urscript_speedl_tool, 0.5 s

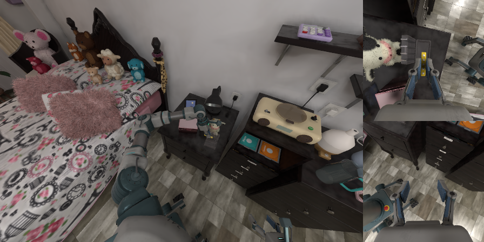R 335 667 -10, 2 77 64, 100 0 -4, 66. L 184 713 438, 38 91 -15, -36 0 -93, 11. Base. Head 57 52. Camera 1462, 0 79 62, 100 0 0

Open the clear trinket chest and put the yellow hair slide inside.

speedl(in_tool([0.000, 0.000, 0.000, 0.00, 0.00, 0.00]), a=5) # right
rq_move(80) # right
speedl(in_tool([-0.002, -0.006, 0.068, -0.05, -0.02, 0.08]), a=5) # left
rq_move(240) # left
set_base([0.000, 0.000, 0.000])
set_head([0.00, 0.00])
